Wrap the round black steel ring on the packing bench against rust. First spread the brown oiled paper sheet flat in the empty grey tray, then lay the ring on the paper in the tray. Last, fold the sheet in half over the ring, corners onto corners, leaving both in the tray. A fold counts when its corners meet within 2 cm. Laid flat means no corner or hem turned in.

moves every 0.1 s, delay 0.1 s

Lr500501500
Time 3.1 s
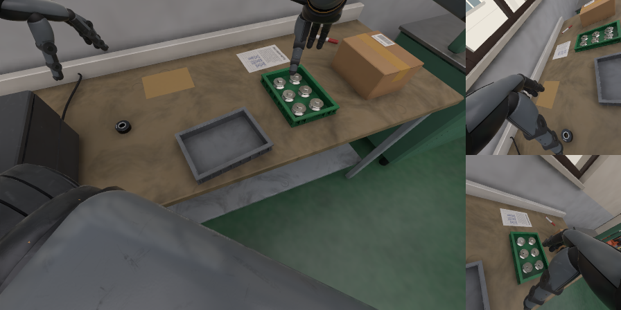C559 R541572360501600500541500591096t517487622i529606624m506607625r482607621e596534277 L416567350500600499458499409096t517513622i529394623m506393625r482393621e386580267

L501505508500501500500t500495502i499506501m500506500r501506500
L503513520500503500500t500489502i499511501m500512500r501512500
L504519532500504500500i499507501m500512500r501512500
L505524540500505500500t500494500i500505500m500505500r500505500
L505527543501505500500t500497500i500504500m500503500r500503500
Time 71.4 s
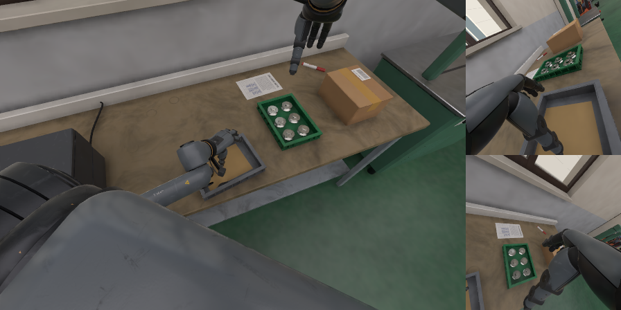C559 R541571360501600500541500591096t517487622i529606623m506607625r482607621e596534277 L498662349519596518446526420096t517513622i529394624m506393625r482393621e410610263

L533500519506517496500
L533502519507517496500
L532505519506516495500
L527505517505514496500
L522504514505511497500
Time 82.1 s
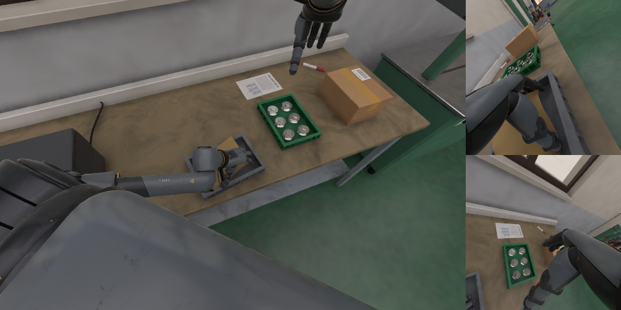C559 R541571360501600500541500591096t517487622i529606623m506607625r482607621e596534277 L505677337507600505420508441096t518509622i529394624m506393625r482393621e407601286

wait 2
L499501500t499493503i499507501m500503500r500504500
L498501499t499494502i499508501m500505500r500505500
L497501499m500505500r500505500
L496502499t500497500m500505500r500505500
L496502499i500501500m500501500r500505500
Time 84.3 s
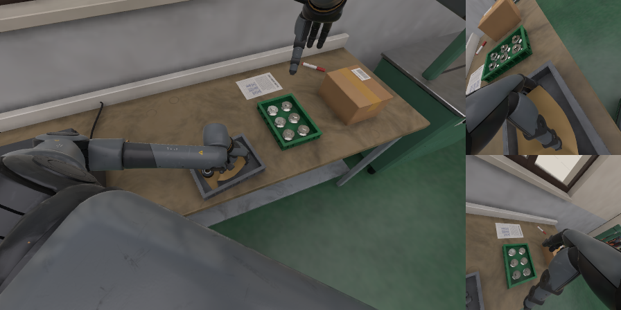C559 R541571360500600500541500591096t517487622i529606623m506607625r482607621e596534277 L500673339480597487419476446095t517509623i529397624m506397625r482398621e411592303

L494501495502498497500
L495502496503498496500
L496504496504498493500
L498506495506498491500
L500507495507499490500
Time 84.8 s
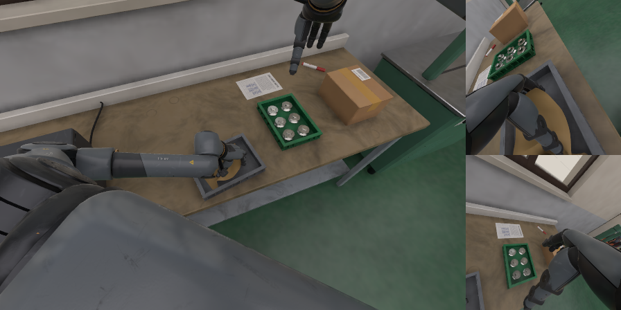C559 R541571360500600500541500591096t517487622i529606623m506607625r482607621e596534277 L498675337490599492420487442096t517513622i529398625m506393625r482393621e406592297

L502507495507500491500
L502507495506500492500
L502506496504500494500
hold
Lt500499501
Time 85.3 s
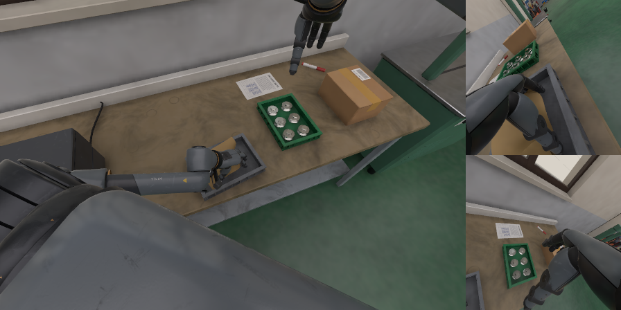C559 R541571360500600500541500591096t517487622i529606623m506607625r482607621e596534277 L499678335503600502420504441096t517514622i529398625m506393625r482393621e403597286

hold
hold
hold
hold
L502496502496500506500
L503492504491501512500
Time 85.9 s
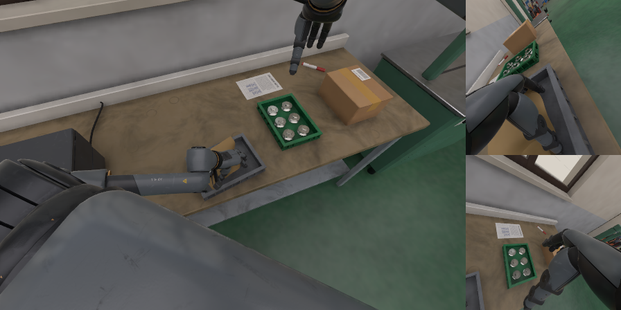C559 R541571360501600500541500591096t517487622i529606623m506607625r482607621e596534277 L499678335502600501420502441096t517513622i529398625m506393625r482393621e403597286

L503491505489501515500
L502492506489501516500
L501491508490502515500
L500491511491503514500
L499492513491504515500
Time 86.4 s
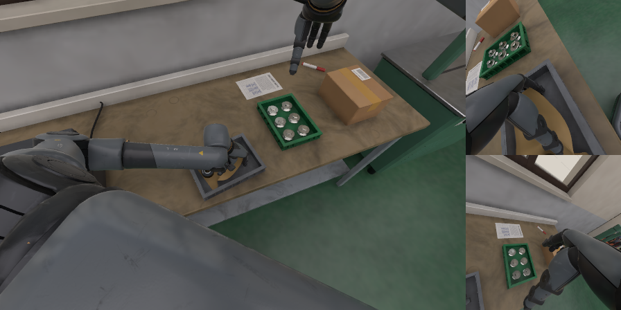C559 R541571360501600500541500591096t517487622i529606623m506607625r482607621e596534277 L500673338475595483422470446096t517513622i529398625m506393625r482393621e411592303

L499492514491504515500
L499492514491503515500
L499493513491503513500
L500495508495502508500
hold
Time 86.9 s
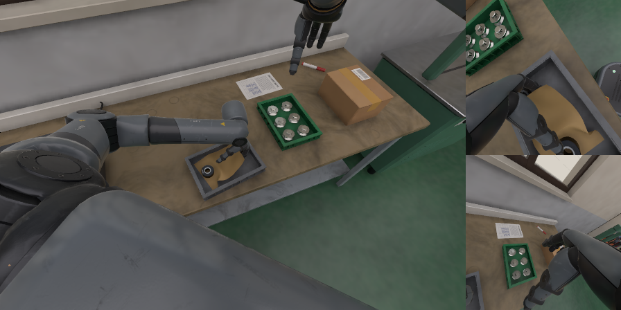C560 R541571360501600500541500591096t517487622i529606623m506607625r482607621e596534277 L498669344451582470430442459096t517513622i529398625m506393625r482393621e424589316

hold
hold
L508490504502500496500t500498501i500501500m500503500r500503500
L517480507504499492500t500492502i499506500m500508500r501509500
L516473505507498489500t500488502i499510500m500512500r501512500
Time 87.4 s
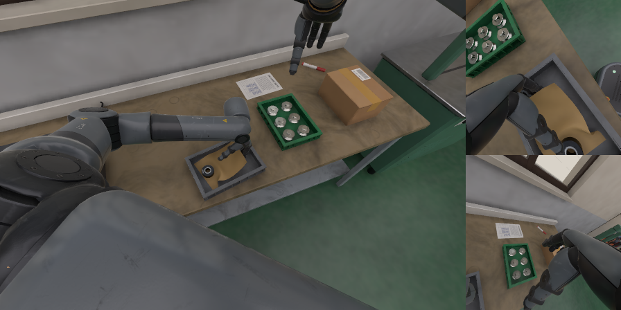C559 R541571360501600500541500591096t517487622i529606623m506607625r482607621e596534277 L501666346453584472428445457096t517512622i528400626m506395625r482395621e426588317

L510471500508498488500t500487501m500512500r501512500
L501474494508498487500i499508499m500512500r501512500
L493481487507498487500i499509500m500512500r501512500
L484492480507498488500i499510500m500512500r501512500
L477502475507498489500t499498498i499511500m500512500r501512500
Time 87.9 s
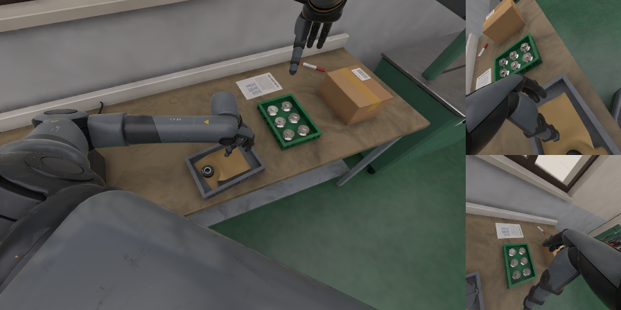C559 R541571360500600500541500591096t517487622i529606623m506607625r482607621e596534277 L503653343475595484420470448064t517496625i527415625m506415625r484416621e414585312

L472508470507498489500t499492499i499510499m500510500r500505500
L470511467507498488500t500489500i500505500m500505500r500505500
L474517469507498489500t500488500i500503500m500503500
L480524475506498491500t500498500
L487528484504499493500t501490499i499508499m500505499
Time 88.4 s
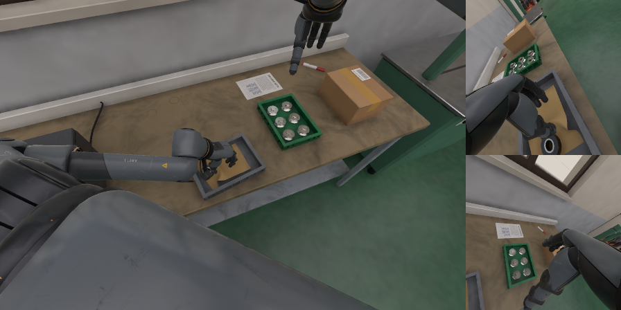C559 R541571360500600500541500591096t517487622i529606623m506607625r482607621e596534277 L490659329495600497419494442041t517484624i526426625m506426625r485426621e393580291

L493529491503499495500t500497500i500501500m500501500
L497526496t500496500i500501500
L499522498i500496500m500498500e504512493
L500517499m500499500e505509497
L500514500e504508497
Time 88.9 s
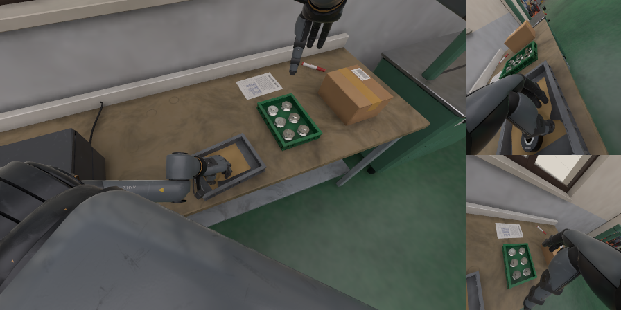C559 R541571360500600500541500591096t517487622i529606623m506607625r482607621e596534277 L487672325501600501419501441035t517480624i526428625m506427624r485426621e392587279

L500508499500500499500e502505498
hold
hold
L500500500r500501500
hold
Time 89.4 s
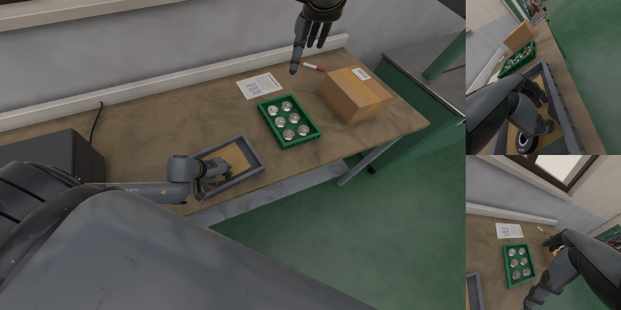C559 R541571360501600500541500591096t517487622i529606623m506607625r482607621e596534277 L487675325502600501419502441036t517480624i526427624m506427624r485426621e393589278

hold
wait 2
L500501500
L499503501
L499506501
L500507502
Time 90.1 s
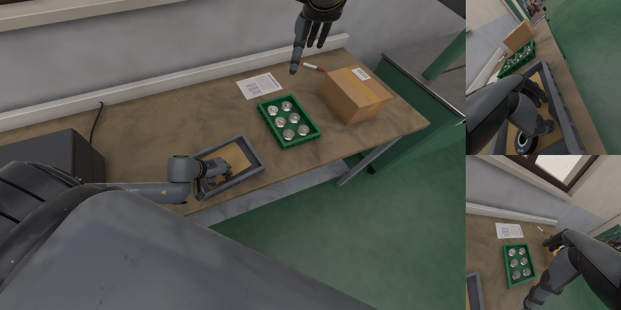C559 R541571360500600500541500591096t517487622i529606623m506607625r482607621e596534277 L487676325502600501419502441036t517480624i526427624m506427624r485427621e393589279

L500507502
L500505501
hold
L499504500
L499503500t500499500
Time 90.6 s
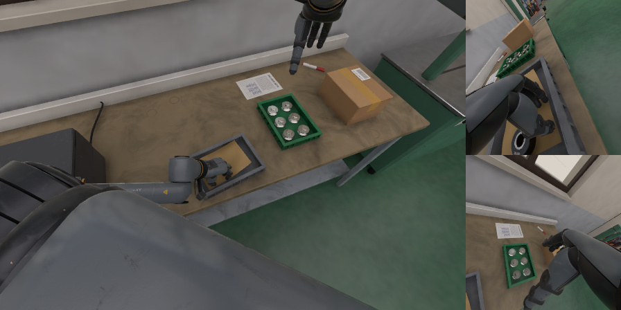C559 R541571360501600500541499591096t517487622i529606623m506607625r482607621e596534277 L487678326502600501419502441037t517480623i526427624m506427624r485427621e394590279

hold
L499503500501500500500
hold
Lt500498500
Lt500502500i500497500m500496500r500496500
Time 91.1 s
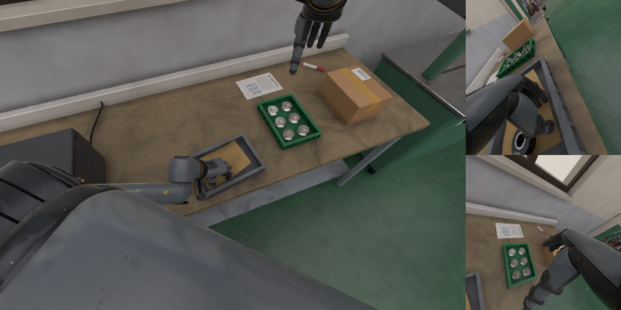C559 R541571360501600500541500591096t517487622i529606623m506607625r482607621e596534277 L487677326501600501419502441036t517480623i526427624m506427624r485427621e394590279

L498503499500501500500t500509500i501491500m500489500r499491500
L497503498500502500500t500513500i501490500m500486500r499490500
L497502497500502500500t500514500m500488500
L496502497500502500500t500513500m500497500
L496502496500502499500m500502500
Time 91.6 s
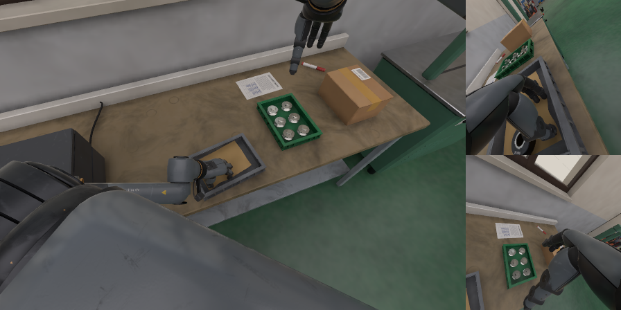C559 R541571360500600500541500591096t517487622i529606623m506607625r482607621e596534277 L486678325501600501418502443059t517490623i527417624m506412624r484417621e393589279

L497502497500502499500
L498503498t500503500m500502500
Lt500496500i500502500r500504500
Lt500491500i500505500r500505500
Lt501489500m500501500
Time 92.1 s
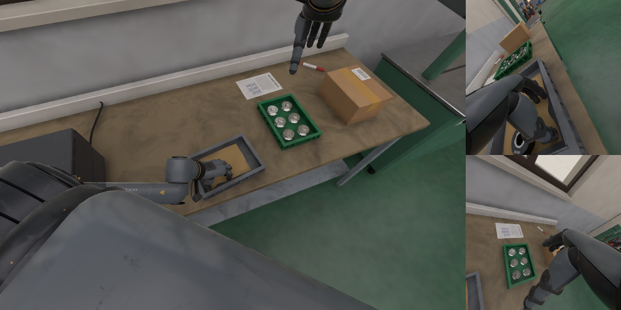C559 R541571360500600500541500591096t517487622i529606623m506607625r482607621e596534277 L486678324502600501417502445061t517494623i527417624m506415624r484418621e393588280

Li500504500m500502500r500504500
Lt501492500r500503500
L500503500t500495500m500502500r500504500
hold
Lt500497500r500503500
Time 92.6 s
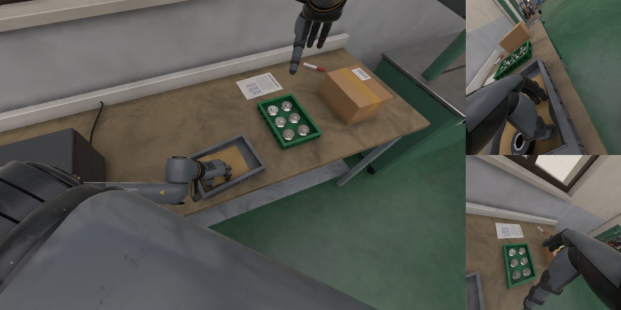C559 R541571360501600500541500591096t517487622i529606623m506607625r482607621e596534277 L486678324501600501417502445052t517489623i526422624m506418625r485422621e393588280

hold
Lr500502500
hold
hold
hold
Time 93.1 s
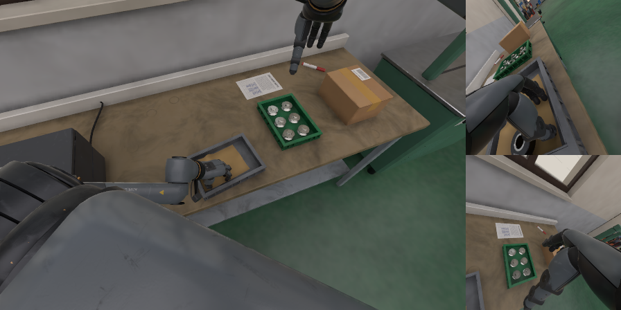C559 R541571360501600500541500591096t517487622i529606623m506607625r482607621e596534277 L486678324501600501417502445052t517489623i526422624m506418625r485425621e393588280

Lt500498500
L501497501i500499500
L502487505502502497500t500505501i501492502m500493501r499492501
L505478510504503493500t500518500i502480501m500482501r498479502
L508478517505503492500t501521499i502478499m500478499r498473500
L512482524505503492500t501518498m500483499r498482498
L513487530505504492500t500510498i501491498r499489498
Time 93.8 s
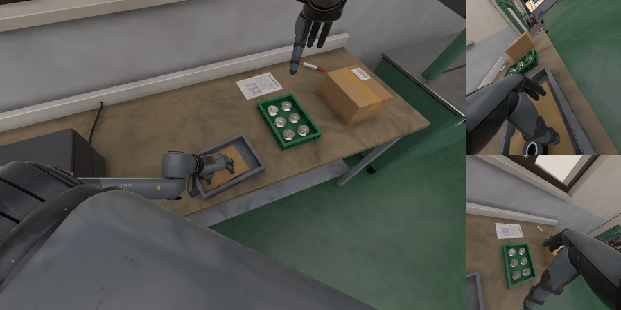C559 R541571360501600500541500591096t517487622i529606623m506607625r482607621e596533277 L488670329509599505415511448084t517503624i528403626m506401625r483404623e391585280

L513491532504504493500
L513493531504503493500
L511496528504503493500
L508504520503502495500
L506511511502501497500
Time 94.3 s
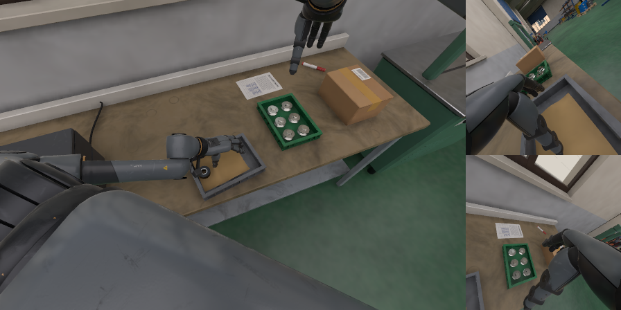C560 R541571360501600500541500591096t517487622i529606623m506607625r482607621e596533277 L495665345524596512415527455096t517513622i529394623m506393625r482394621e395586288

L503515505
L501514501
L500508500
hold
hold
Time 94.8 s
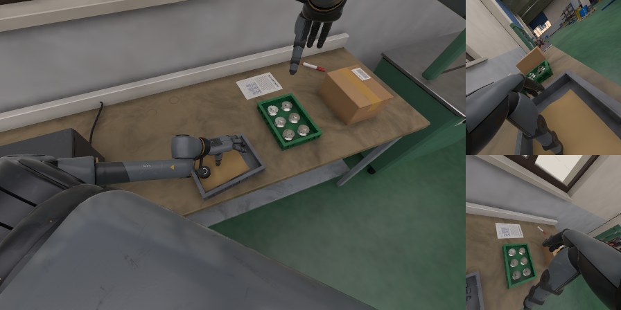C559 R541571360501600500541500591096t517487622i529606623m506607625r482607621e596534277 L497671349526596514415530456096t517513622i529394623m506393625r482394621e399591289

hold
L499502501
L498505502
L498506503
L498506503
L498506502
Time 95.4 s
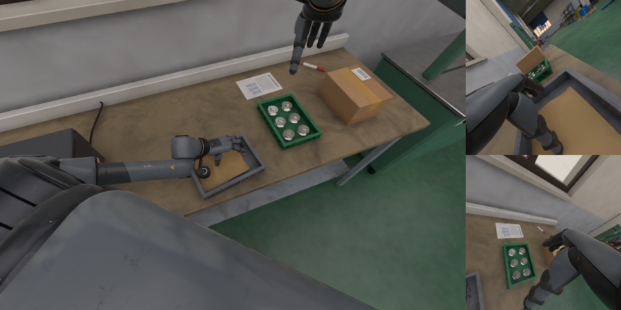C559 R541571360501600500541500591096t517487622i529606623m506607625r482607621e596534277 L496673349526596514415530456096t517513622i529394623m506393625r482394621e400592289

L499504500
hold
L499503500
hold
hold
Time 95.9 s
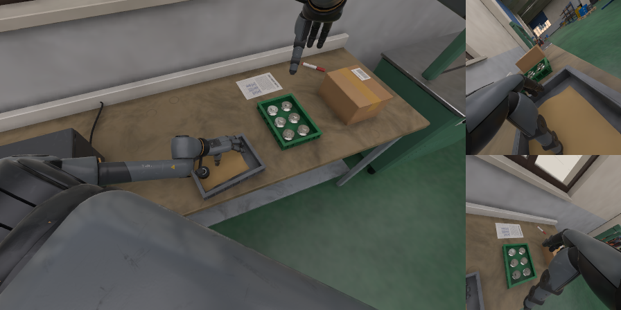C559 R541571360500600500541500591096t517487622i529606623m506607625r482607621e596534277 L496674350526596514415529456096t517513622i529394623m506393625r482394621e400592290

hold
hold
Li501492496m500491498r499490496
hold
Li501492496m500492498
Li500497499
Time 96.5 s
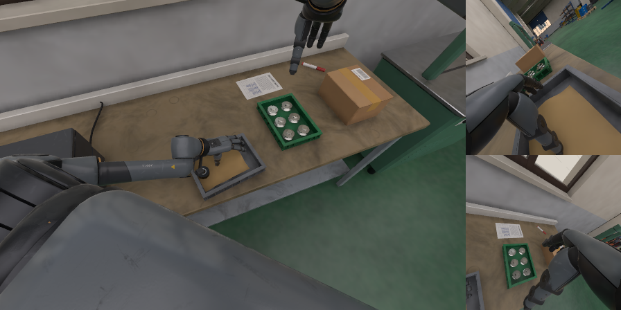C559 R541571360500600500541500591096t517487622i529606623m506607625r482607621e596534277 L496674350526596513415529456096t517513622i530387620m506385623r481385618e400592290

Lm500499500
Li500499500
hold
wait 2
L501505501498500504500
L502507501496500508500
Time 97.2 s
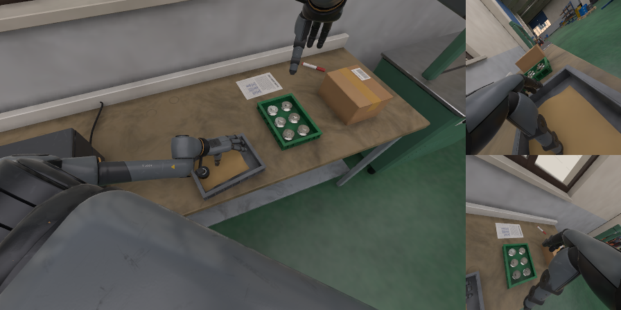C559 R541571360500600500541500591096t517487622i529606623m506607625r482607621e596534277 L496674350526596513415529456096t517513622i530385619m506383623r481384617e400592290

L502508502495500509500
L501508502495500510500
L501508502495500510500
L500508502495499509500
L499506501497500506500
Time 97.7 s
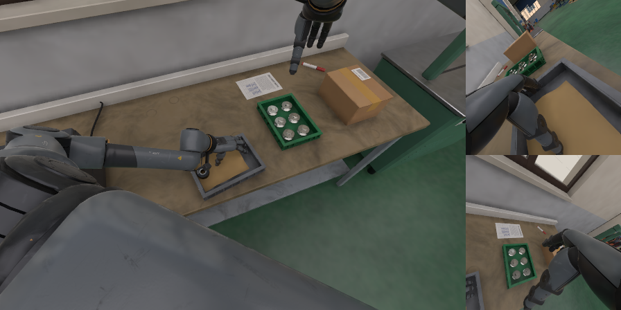C559 R541571360501600500541500591096t517487622i529606623m506607625r482607621e596534277 L497677351508600504411509455096t517513622i530385619m506383623r481384617e404585303

hold
L498503500500500500500
hold
Lt500496501i499512505m500513502r501512504
L497502499
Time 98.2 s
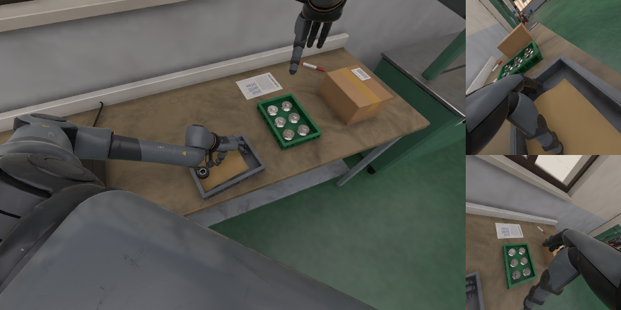C559 R541571360501600500541500591096t517487622i529606623m506607625r482607621e596534277 L497678351503600501411503454096t517513622i530385619m506383623r481384617e407583307

Lt499495501m500510501r501510502
L498502499501500499500t499495502
L498502499t499495502r500501500
Lt499496501
hold
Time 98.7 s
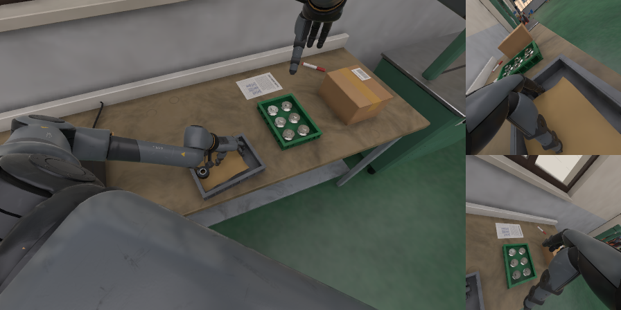C559 R541571360501600500541500591096t517487622i529606623m506607625r482607621e596534277 L497678350503600502411503454096t517510623i529398625m506396625r482397621e406583306

hold
hold
hold
L497503500t500497501i500502500m500504500r500504500
Lt500493502i500503501m500502500r501506500
L497503499t500485504i500507502m500504501
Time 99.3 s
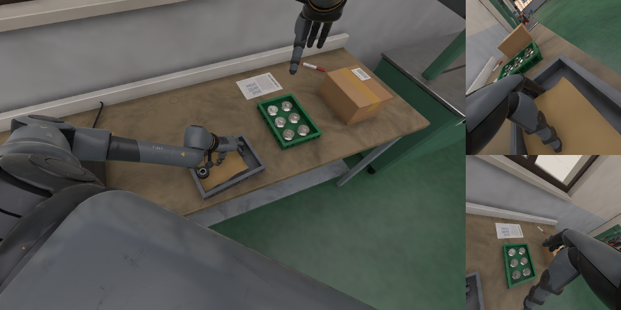C559 R541571360500600500541500591096t517487622i529606623m506607625r482607621e596534277 L497678350503600502411503454093t517508623i528400625m506397625r482398621e406583306

L497502499500500500500t500479504i500508502m500505501r500503500
L499500501497500504500t500482503
L501497502494500510500i500503500
L503494503493499514500t501496500i500499499m500500499r500501500
L502493503492499516500t500510498i501494498m500498499r500502500
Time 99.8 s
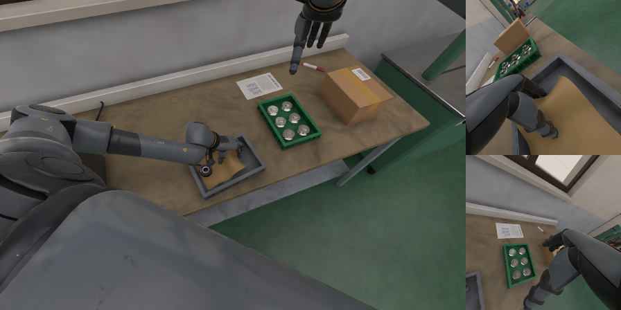C559 R541571360501600500541499591096t517487622i529606623m506607625r482607621e597534277 L496677350495600497411494454066t517490627i527410628m506403625r483403621e409579311

L502492502492500516500t500512498r500503500
L502492501492500516500t500514498i501492498m500497500r500496500
L504492502492500517500
L504493503493500514500i500497499
hold
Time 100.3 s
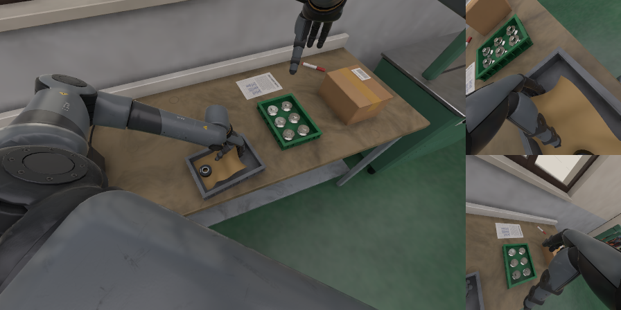C559 R541571360501600500541500591096t517487622i529606623m506607625r482607621e596533277 L496673350466592482418461457088t517505624i528401625m506401625r483401621e420572323

hold
hold
hold
L501498500498500505500
L503495501496500509500
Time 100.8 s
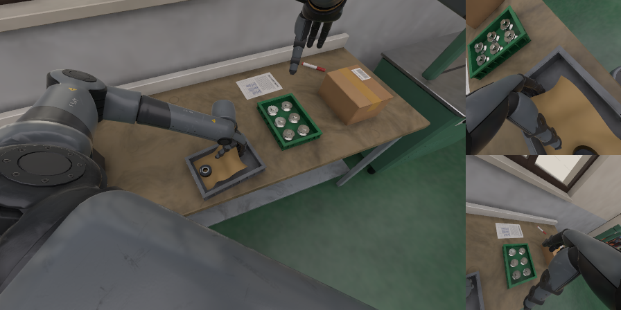C559 R541571360501600500541500591096t517487622i529606623m506607625r482607621e596534277 L497672351461590479421455458089t517506624i528400624m506400625r483400621e423572325

L505494501495500511500
L505495501495500510500
L503496501497500506500
L500498500
hold
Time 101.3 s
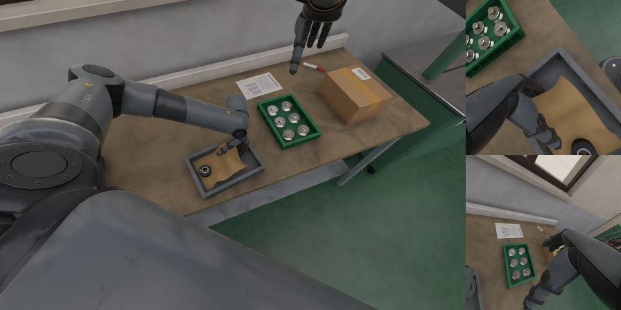C560 R541571360500600500541500591096t517487622i529606623m506607625r482607621e596533277 L498669351447580472429440463089t517506624i528400624m506400625r483400621e432572328

hold
L503497501498501503500
L506494501497501506500
L507492502497500506500
L505492503497500506500
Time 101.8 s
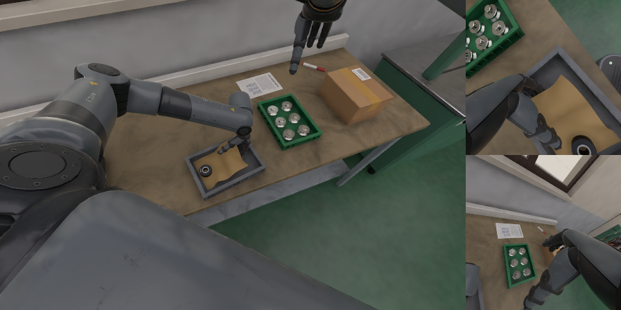C559 R541571360501600500541500591096t517487622i529606623m506607625r482607621e596533277 L499668351443577471431436465089t517506624i528400624m506400625r483400621e435572329

L504492503497500506500
L504493502497500506500
hold
L501499500
hold
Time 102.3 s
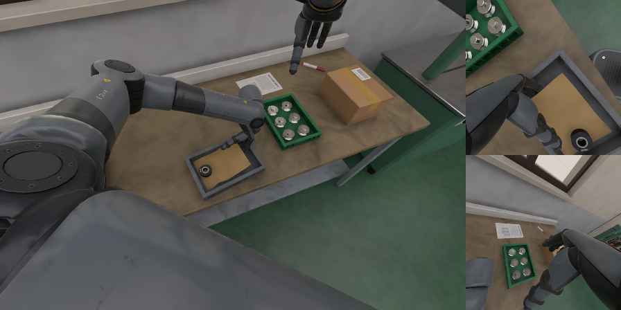C559 R541571360501600500541500591096t517487622i529606623m506607625r482607621e596533277 L501664352436569467438428469089t517506624i528400624m506400625r483400621e442571331

hold
L498503498500499500500
L495506495500498500500
L493507493500498500500
L492506492
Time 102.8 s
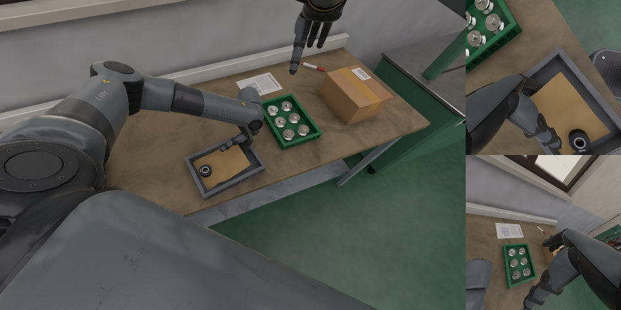C559 R541571360500600500541500591096t517487622i529606623m506607625r482607621e596533277 L499665350437569466439428467089t517506624i528400624m506400625r483400621e441572331

L491505492
L492503492
L492502493
L492501493501500499500
L495501495
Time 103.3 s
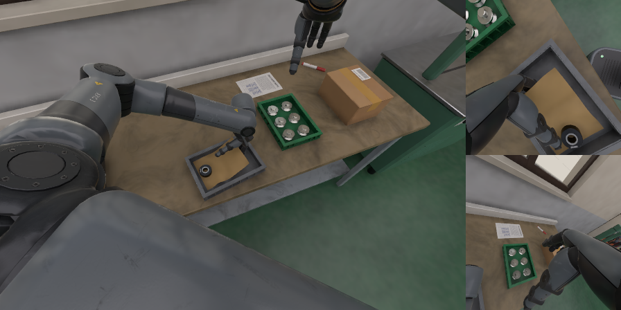C559 R541571360500600500541500591096t517487622i529606623m506607625r482607621e596534277 L495667346437570466439428467089t517506624i528400624m506400625r483400621e437572329

L498500498
hold
hold
hold
L498494499501500498500
L494488497502500495500
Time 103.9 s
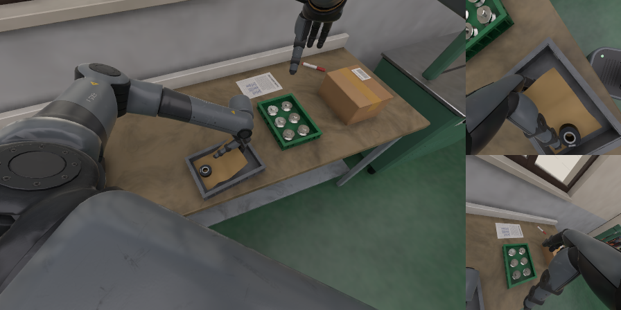C559 R541571360500600500541500591096t517487622i529606623m506607625r482607621e596534277 L494668345437570466438429466089t517506624i528400624m506400625r483400621e434572329

L489485494502500494500
L486483492503500494500e474481495
L485483490503500494500e473480493
L484485490502500495500e472485489
L482489488502500496500e474487488
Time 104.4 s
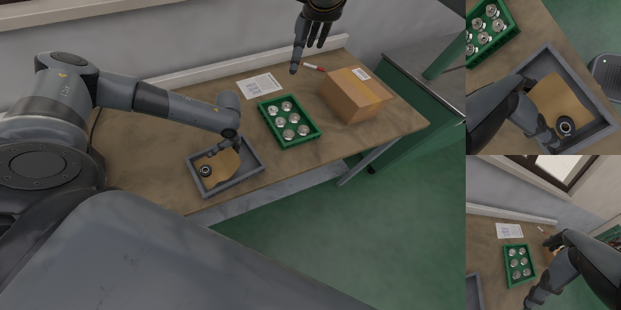C559 R541571360500600500541500591096t517487622i529606623m506607625r482607621e596534277 L489660343445578471431438463089t517506624i528400624m506400625r483400621e422564326

L480492488502500496500
L478497487501500496500
L478502487501500497500
L479507487501500498500
L481509489501500498500
